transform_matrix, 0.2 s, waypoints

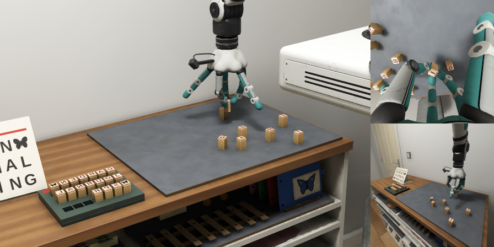R 604 -39 931, 0 0 -100, 39 -92 0, 18, tips 0 -16 147, 110 -36 132, 10 14 147, -10 13 147, -108 -35 134. Base. Camera -530 916 1444, 76 -54 -36, -59 -80 -4
matrix: 0.920 0.392 0.004 0.604 0.392 -0.920 0.001 -0.039 0.004 0.001 -1.000 0.931; gripper: 0.018; thumb: 0.000 -0.016 0.147; index: 0.110 -0.036 0.132; middle: 0.010 0.014 0.147; ring: -0.010 0.013 0.147; little: -0.108 -0.035 0.134
base: 0.000 0.000 0.000

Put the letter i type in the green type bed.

matrix: 0.840 0.543 0.003 0.592 0.543 -0.840 0.001 0.003 0.003 0.000 -1.000 0.947; gripper: 0.015; thumb: 0.000 -0.015 0.146; middle: 0.009 0.013 0.146; ring: -0.009 0.013 0.146; little: -0.111 -0.035 0.131
